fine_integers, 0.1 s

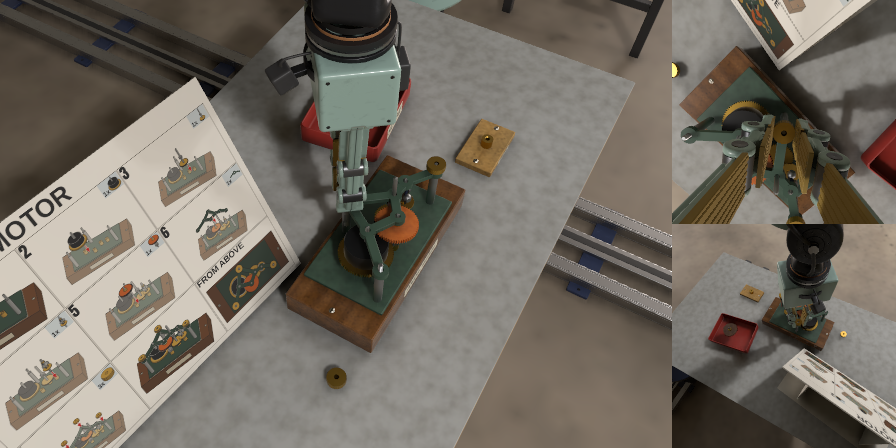R 826 305 144, 0 0 -100, -78 -63 0, 24. Camera 1309 573 834, -50 -30 -81, -51 86 0
82620,30503,14383,-28324,13493,-1,2369

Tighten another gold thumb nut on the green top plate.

82624,30505,14491,-25704,18117,64,1795
